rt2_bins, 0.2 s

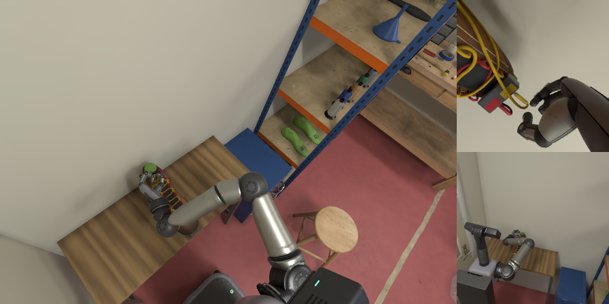R 615 -84 244, 60 -80 -1, 80 60 6, 5, tips 14 26 91, 15 52 92, 6 36 62, -9 34 56. Base. Camera 251 88 1043, 27 -46 -84, -68 -71 17

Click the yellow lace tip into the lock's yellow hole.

0 127 128 130 126 131 128 238 128 128 128 128 128 128 128 128 128 128 128 128 128 128 128
